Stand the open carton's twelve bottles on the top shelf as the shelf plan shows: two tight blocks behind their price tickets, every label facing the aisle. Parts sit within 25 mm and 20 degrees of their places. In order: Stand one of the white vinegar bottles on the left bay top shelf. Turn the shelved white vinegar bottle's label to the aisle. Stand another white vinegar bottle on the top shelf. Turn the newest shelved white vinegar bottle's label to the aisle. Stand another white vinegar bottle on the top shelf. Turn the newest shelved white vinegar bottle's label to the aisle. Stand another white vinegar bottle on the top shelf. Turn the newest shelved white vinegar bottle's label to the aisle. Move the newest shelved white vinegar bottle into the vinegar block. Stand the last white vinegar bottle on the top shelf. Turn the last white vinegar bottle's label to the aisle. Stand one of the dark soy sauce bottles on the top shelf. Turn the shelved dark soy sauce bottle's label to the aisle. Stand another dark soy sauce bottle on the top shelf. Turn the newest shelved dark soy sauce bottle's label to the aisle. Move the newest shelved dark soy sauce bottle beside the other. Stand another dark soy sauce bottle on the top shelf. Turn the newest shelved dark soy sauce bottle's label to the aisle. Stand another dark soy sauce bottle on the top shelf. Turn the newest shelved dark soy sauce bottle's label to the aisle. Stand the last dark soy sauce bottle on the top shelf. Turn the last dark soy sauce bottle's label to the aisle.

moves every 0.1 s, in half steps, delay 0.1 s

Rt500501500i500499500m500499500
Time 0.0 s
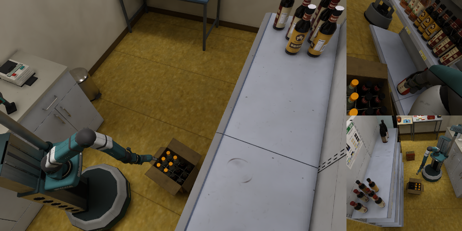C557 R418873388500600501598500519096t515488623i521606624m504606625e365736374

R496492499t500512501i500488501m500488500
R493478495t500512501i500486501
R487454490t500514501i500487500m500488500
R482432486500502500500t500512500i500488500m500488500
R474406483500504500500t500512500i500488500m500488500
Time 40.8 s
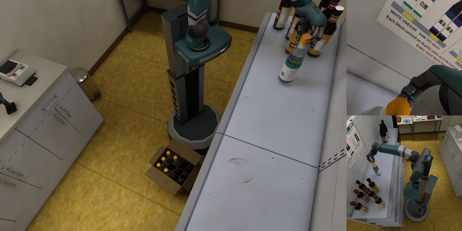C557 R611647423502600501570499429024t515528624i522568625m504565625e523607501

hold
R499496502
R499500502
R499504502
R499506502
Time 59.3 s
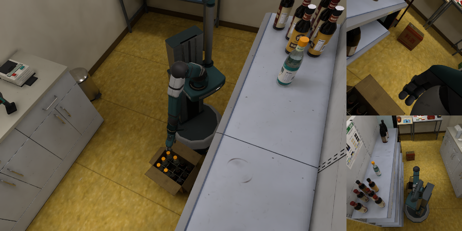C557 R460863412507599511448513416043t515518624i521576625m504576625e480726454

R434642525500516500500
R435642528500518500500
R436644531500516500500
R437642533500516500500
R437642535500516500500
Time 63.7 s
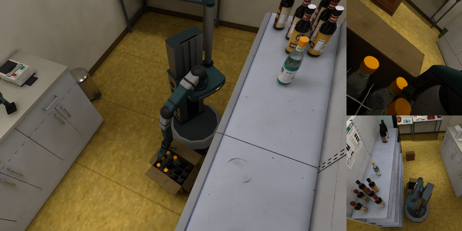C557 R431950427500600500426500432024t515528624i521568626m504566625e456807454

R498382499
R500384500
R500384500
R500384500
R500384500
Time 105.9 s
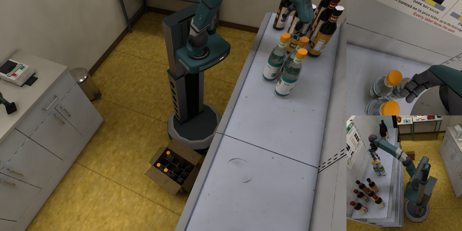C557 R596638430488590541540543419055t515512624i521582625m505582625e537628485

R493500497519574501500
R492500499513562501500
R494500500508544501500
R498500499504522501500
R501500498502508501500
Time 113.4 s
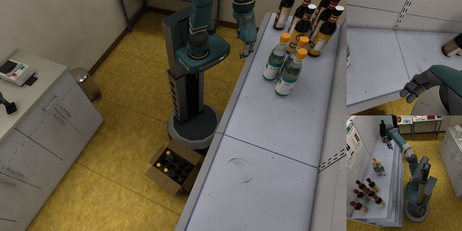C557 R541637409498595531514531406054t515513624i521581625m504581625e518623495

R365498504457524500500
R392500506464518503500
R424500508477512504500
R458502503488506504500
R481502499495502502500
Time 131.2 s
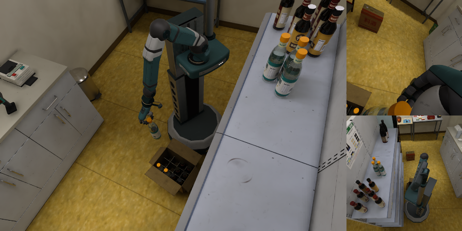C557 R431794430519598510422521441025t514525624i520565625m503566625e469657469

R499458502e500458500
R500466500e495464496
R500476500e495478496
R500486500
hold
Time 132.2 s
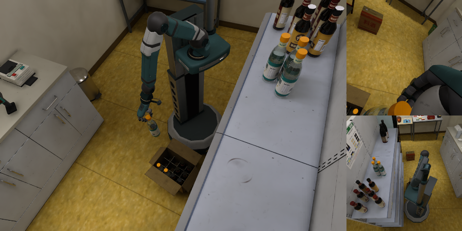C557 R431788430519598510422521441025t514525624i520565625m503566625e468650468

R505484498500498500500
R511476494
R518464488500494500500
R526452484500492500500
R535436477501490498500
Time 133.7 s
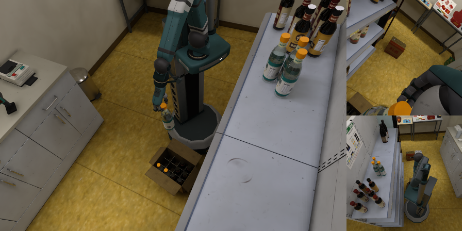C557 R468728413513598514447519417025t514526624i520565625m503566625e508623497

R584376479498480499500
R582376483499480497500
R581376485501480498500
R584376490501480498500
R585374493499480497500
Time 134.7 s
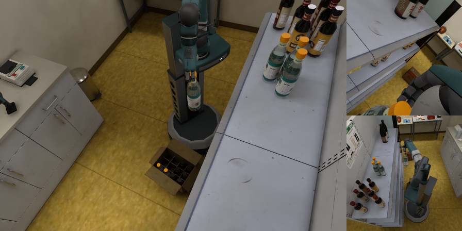C557 R508666410508598516480517403025t515525624i520565625m503566625e516622518

R588400511499478497500
R588414511501476498500
R587430509501476498500
R587446509501476498500
R587458509499476497500
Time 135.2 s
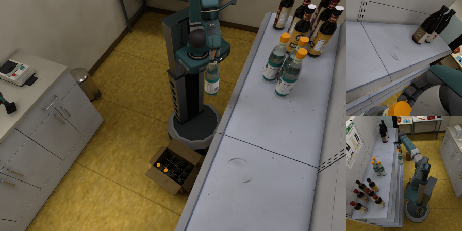C557 R529647413505598517501517401025t515525624i520565625m503566625e515622516

R587474509499476497500
R586486506501478498500
R585494502501478498500
R585498502501478498500
R584498501501480498500
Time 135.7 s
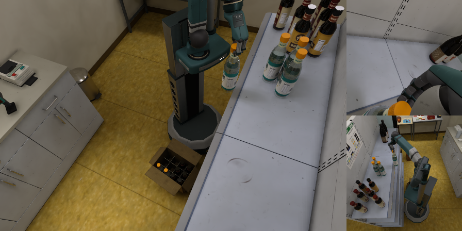C557 R549644414501599517521516404025t515525624i520565625m503566625e515622511

R584498501501480498500
R582498500499480497500
R582498500499482497500
R578498503501482498500
R574498504501484498500
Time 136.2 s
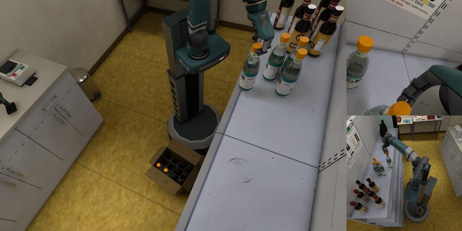C557 R569645414499599517537516408025t515525624i520565625m503566625e518622504

R566498503501486498500
R557496503501488498500
R545496505501490498500
R535496503499492497500
R525496503
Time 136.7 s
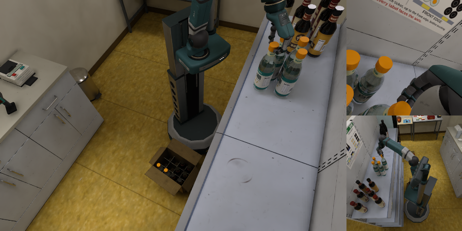C557 R581645414497599517545516412025t515525624i520565625m503566625e522623499

R516496502501496498500
R510496502
Rt502527491
R499494502500500500500
hold
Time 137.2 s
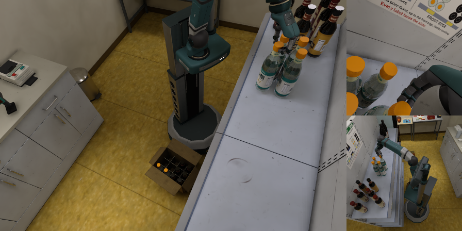C557 R585646414497599517547516413025t515525624i520565625m503566625e523623497

R497494501
hold
hold
R497494501
R497494501
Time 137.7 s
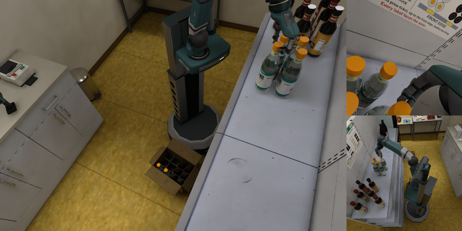C557 R585646414497599517547516413025t515525624i520565625m503566625e523623497

hold
hold
R502496501
R504496501
R508500501498498499500
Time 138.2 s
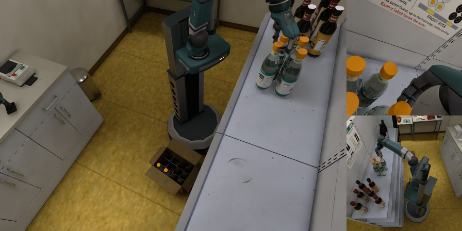C557 R585646414497599517547516413025t515525624i520565625m503566625e523623497

R511502500498496499500
R513502501498496499500
R514502501498496499500
R514504503498496499500
R510506502
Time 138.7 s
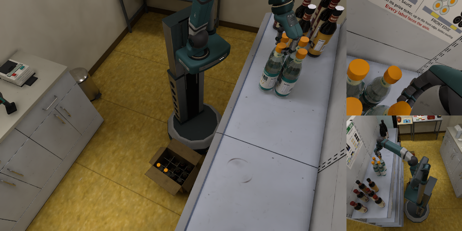C557 R589648414497599515550514415025t515525624i520565625m503566625e524623497

R506506502
R502506501
R499504502
R499502502
hold
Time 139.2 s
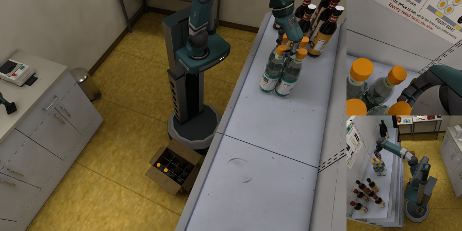C557 R589650414497599515551514415025t515525624i520565625m503566625e524623498

hold
hold
R497502501500498500500t501514497i501489497m501495498
Rt500501500i500499500m500499500
R498502499500500500500t500498500i499502500m500502500
R501502498t500497500i499504500m500504500
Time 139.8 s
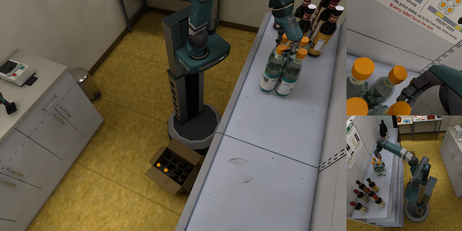C557 R589650415497599514551514415028t515523624i520566625m503567625e523623498

R500498500t500491500i500511500m500511500
R499490502t500487499i501516499m500516500
R497474503497496501500t500491500i501513500m501510501
R496464505493492501500t500496500i501505500m501504500
R489464513483478504500
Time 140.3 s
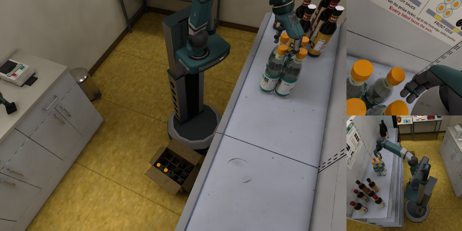C557 R589646415496599512553512416056t515512624i521583625m504582625e524623498

R483472521474466507500t500501500
R480482522474466507500i500499500
R484490517478474506500
R493498508488484504500
R499500502
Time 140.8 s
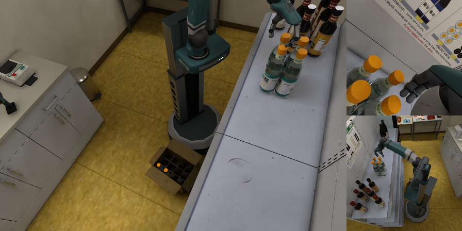C557 R585642418491599491572501431054t515512624i521582625m504581625e517622507

hold
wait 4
R503500499
hold
hold
hold
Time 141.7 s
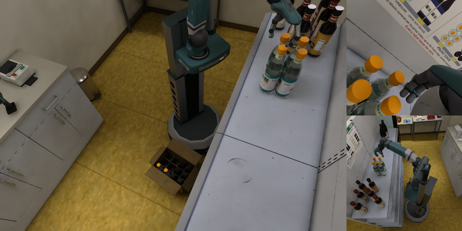C557 R585642418491599491572501431054t515512624i521581625m504581625e518622506

R501496496508506501500
R504492491518514503500
R512490481530524506500
R513488477536532506500
R513488477536534508500
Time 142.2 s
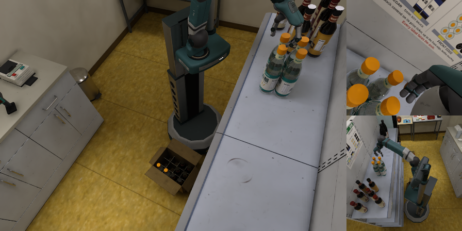C557 R586640417489599504565511425054t515512624i521581625m504581625e523623499

R510488480532534506500
R505492487531542504500
R501498492530552501500
R498500495523548501500
R497500497517538500500
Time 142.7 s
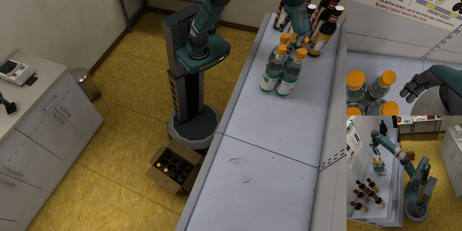C557 R589637414496592539530539413054t515512624i521581625m504581625e538632476

R498500499508522501500
hold
hold
R498518499507500505500
R499538497512500509500
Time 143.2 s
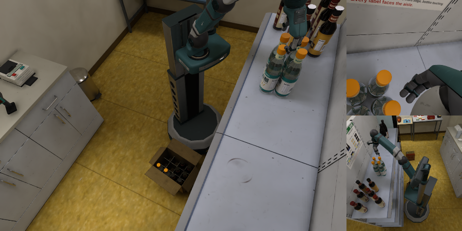C557 R589638414501589545518544412054t515512624i521581625m504581625e540634473

R502554494517500511500
R504558495518500514500
R501550496517500511500
R501536498513498510500
R500518500
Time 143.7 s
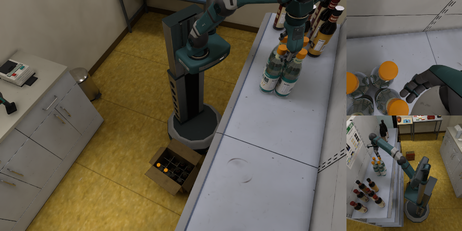C557 R589650414493581558512558420054t515512624i521581625m504581625e542637470

R500506500504500501500
hold
R500500500500500500500
hold
hold
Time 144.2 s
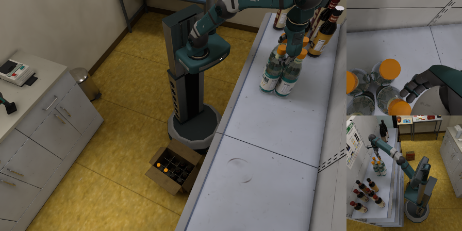C557 R589652414491580560512560421054t515512624i521581625m504581625e543637469

Rt500506500i500494500m500494500
Rt500512500i500488500m500488500
Rt500512500i500488500m500488500
Rt500510500i500489500m500489500
Rt501500500i500500499m500502500
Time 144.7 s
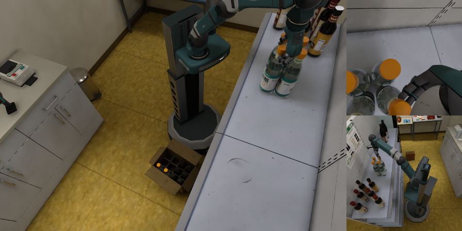C557 R589652414491580559512560421036t515520625i521572626m504571625e543637469

Rt501505499i500498499m500502500
Rt501511497i499495498m500501499
Ri499493499m500498499
R498500499500502500500t501513497i500490498m500495498
R498500499500506500500t501512498m501495499
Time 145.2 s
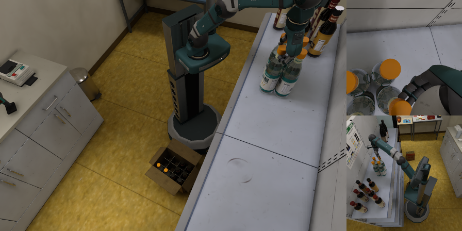C557 R589652414491580559512560421034t515522624i521572625m504571625e542637469

R498500499502520501500
R496500500502538501500i499490498
R494500500500554500500t501513497
R493500501500566500500
R492500503502570501500
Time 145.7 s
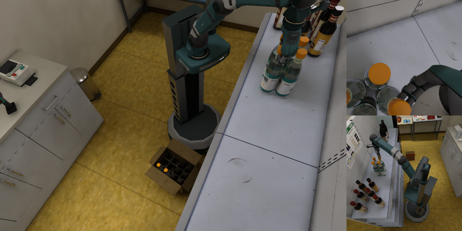C557 R589652414514580558482560422033t514522624i522571625m504570625e539634473

R494500504502566501500
R495500502502550501500
R497500503500532500500
R497502501500516500500t502513497
hold
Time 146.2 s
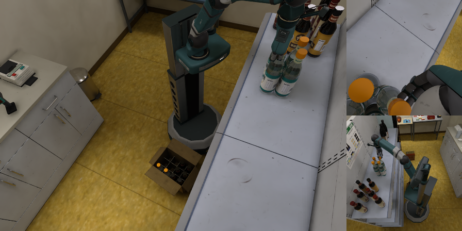C557 R588652414536580548453560435034t514522624i522571625m504570625e536631477

R500500500m500498499
Rt503513497
hold
Rt502510498i499493499m500498500
Rt501503500i500498500m500499500
Rt500499500i500501500m500501500
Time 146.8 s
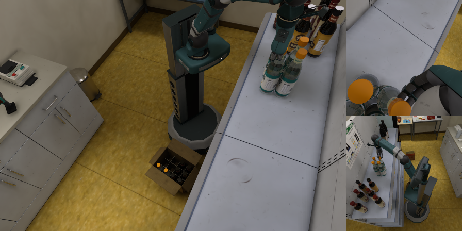C557 R588652414536580548453560435034t514521624i522572625m504570625e536631477

Rt500497500i500503500m500504500
Rt500495500i500505500m500506500
Rt500491500i499510500m500510501
R500496500t501493500i499508500
R500484500496500499500t501496500i499504500
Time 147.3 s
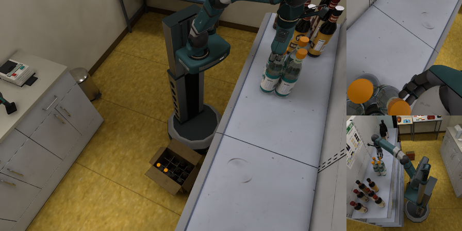C557 R588651414536580548453560435052t514513624i521581625m504579625e536631477

R497468501493500495500m500502500
R492452499491500494500
R483446495490496494500t500501500
R454458481491488496500
R419474472494482500500
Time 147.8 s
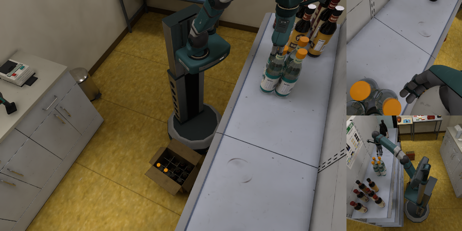C557 R584641412537582544458557429054t515512624i521581625m504581625e535631476

R389486466495476502500
R373496467496470505500
R370498476491468505500
R373500484485468505500
R377496496471470503500
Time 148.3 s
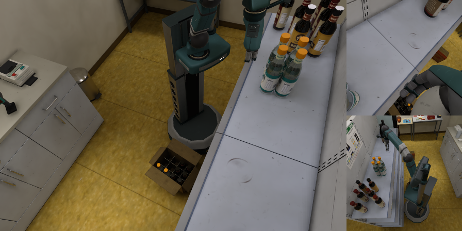C557 R552639405523586545476550417054t515513624i521581625m504581625e523628480

R379496508459470505500
R377496518451470510500
R379498523450470519500
R401498523458476520500
R430500519469484518500
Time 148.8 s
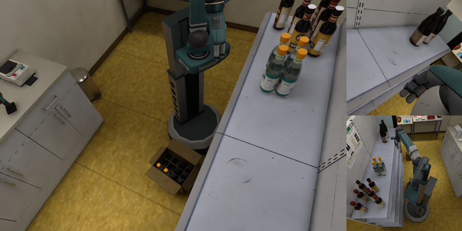C557 R523639409505599513497513401054t515513624i521581625m504581625e515622511

R460502508483492510500
R482500502
hold
hold
hold
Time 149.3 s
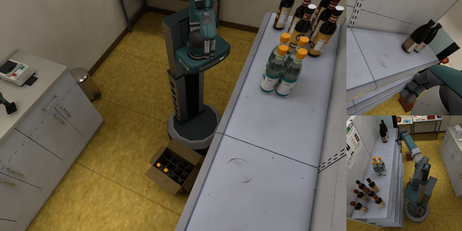C557 R518639409500600505500505400054t515513624i521581625m504581625e515622516

hold
R500502500
R500508500e499506502
R500514500e500514500
R500522500e500524500
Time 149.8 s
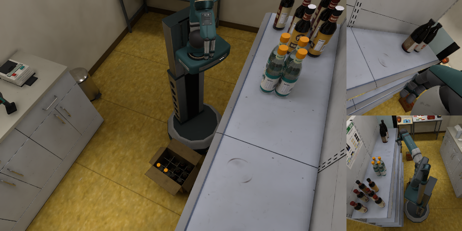C557 R518641409500600505500505400054t515513624i521581625m504581625e515624517

R500528500e500530500
R500536500e500538500
R500542500e500542500
R500550500e501544503
R500552500e500544504
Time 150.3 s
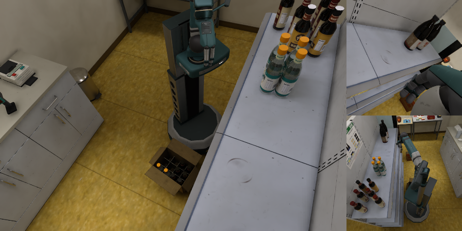C557 R518651409500600505500505400054t515513624i521581625m504581625e515633517

R500550500e501544503
R500546500e499544502
R500544500e500544500
R500542500e500544500
R500542500e500544500
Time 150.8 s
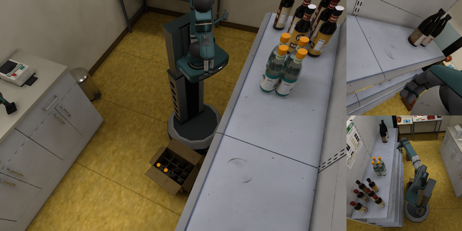C557 R518664410500600505500505400054t515513624i521581625m504581625e515645517

R498544499e500544500
R498542499e500544500
R500544500e500542500
R500542500e500542500
R500540500e500542500
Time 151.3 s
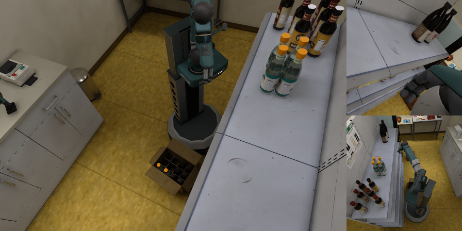C557 R518675410500600505500505400054t515513624i521581625m504581625e515656517

R500542500e500542500
R500544500e500542500
R500542500e500542500
R500540500e500542500
R500540500e500542500
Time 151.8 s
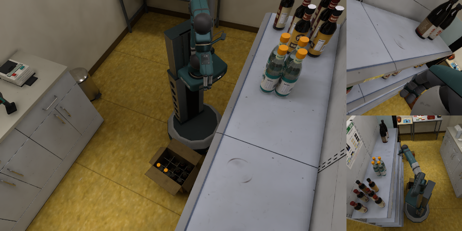C557 R518686410500600505500505400054t515513624i521581625m504581625e515667517

R500542500e500542500
R500542500e500542500
R500544500e500542500
R498542499e500542500
R498542499e500542500
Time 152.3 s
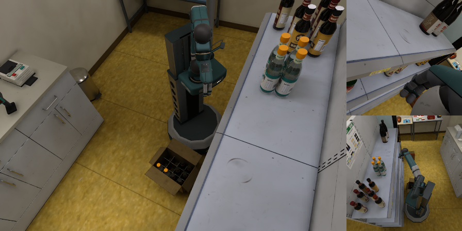C557 R518696410500600505500505400054t515513624i521581625m504581625e515676517

R500540500e500542500
R500540500e500542500
R500540500e500542500
R500542500e500542500
R500542500e500542500
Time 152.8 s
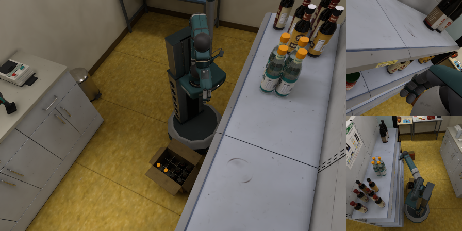C557 R518708409500600505500505400054t515513624i521581625m504581625e515690517

R500542500e500542500
R500542500e500542500
R500540500e500542500
R500540500e500542500
R500540500e501542498
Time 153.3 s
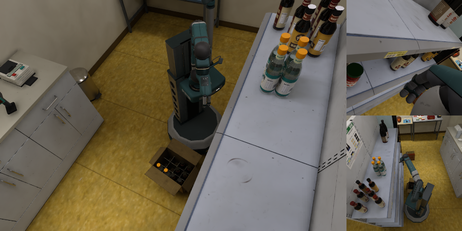C557 R518719410500600505500505400054t515513624i521581625m504581625e515701517

R500534500e500542496
R498526499e500536496
R498518499e501524498
R500510500e500512500
hold
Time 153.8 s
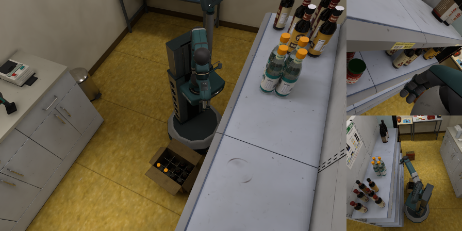C557 R518725409500600505500505400054t515513624i521581625m504581625e515708516

hold
hold
R493522497500502500500t500505500i500495500m500495500
R486546492500504500500
R475582488500508500500t500501500i500499500m500499500
R464610481498510499500t500508499i500495499m500498499
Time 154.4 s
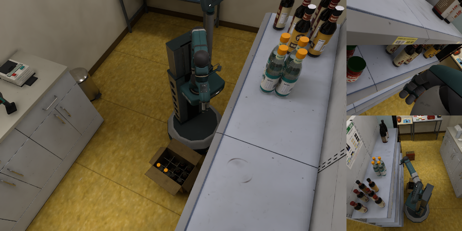C557 R516732408500600505498505400046t515516624i521577626m504577625e516709518

R454630480497512501500t500499500i500499500m500499500
R450640480497512501500t500507499i500494499m500497499
R449644482499512502500t500498500i500501500m500499500
R446644483499512502500i500501500
R446642483497514501500
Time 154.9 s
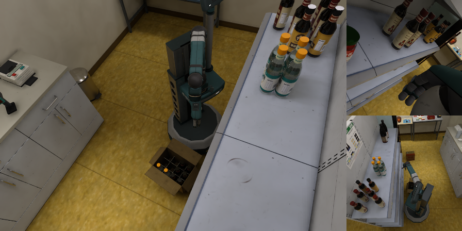C557 R505767403500600505487505401040t515520624i521574625m504575625e516708517

R444644484497514501500
R443642486497512501500
R442642488499512502500
R442644490497512501500
R442644490497514501500
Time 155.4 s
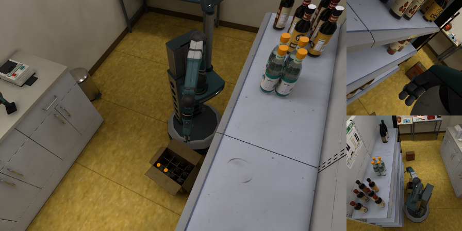C557 R491804400501600504476504403043t515518624i521576625m504575625e513709499

R439642491497514501500
R438642493497512501500
R439642495497512501500
R439642497497512501500
R436642498497512501500
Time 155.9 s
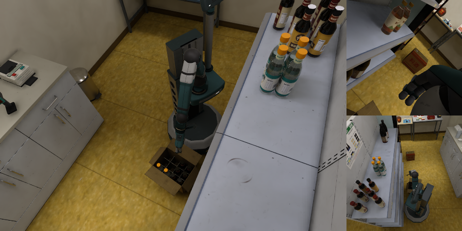C557 R478838398501600503466503406043t515518624i521576625m504575625e503716477

R436642498497512501500
R437642501497512501500
R436642503497512501500
R436642505497514501500
R438642505497512501500
